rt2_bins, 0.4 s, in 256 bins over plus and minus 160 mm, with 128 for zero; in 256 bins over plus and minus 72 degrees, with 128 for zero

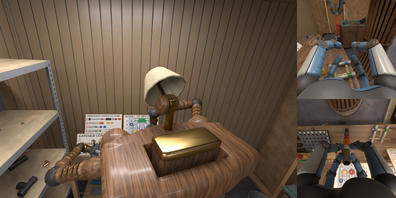R 406 -83 330, 0 0 -100, 87 49 0, 31, tips 0 -24 179, 26 1 179, -1 26 179, -25 0 179. L 515 256 200, -51 -86 -3, -62 34 71, 51, tips 0 35 179, 35 0 179, 0 -35 179, -35 0 178. Base. Camera -453 298 1127, 86 -33 -39, -33 -94 5

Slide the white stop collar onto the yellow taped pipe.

0 128 129 124 128 128 128 234 129 127 129 128 128 128 128 128 128 127 128 128 128 128 128 128 128 128 188 128 128 128 128 128 128 128 128 128 128 128 128 128 128 128
